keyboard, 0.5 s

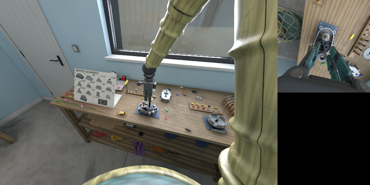R 72 457 524, 4 100 0, 24 -1 97, 32. Base. Camera 618, 0 62 79, 100 0 0

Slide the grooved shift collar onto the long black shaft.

> a1 f3 s2 x9
